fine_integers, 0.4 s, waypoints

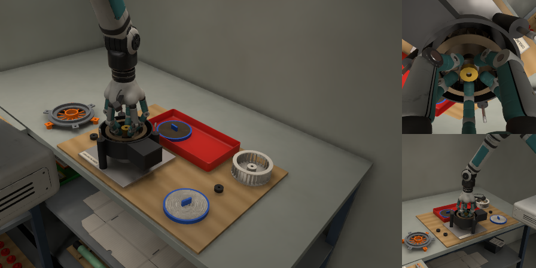R 541 151 117, 0 0 -100, 32 95 0, 36, tips 0 -26 147, 24 -8 147, 15 21 146, -15 21 146, -25 -8 146. Base. Camera -59 -485 652, 71 46 -53, 58 -81 7
54071,15102,11673,-5034,-31004,39,3584,0,-2610,14661,2426,-798,14652,1533,2082,14636,-1523,2082,14639,-2468,-805,14617,0,0,0

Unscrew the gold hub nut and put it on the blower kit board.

54168,15104,11672,-17276,-26217,77,3619,0,-2605,14665,2405,-782,14572,1566,2128,14620,-1515,2030,14619,-2467,-850,14590,-2,-1,1
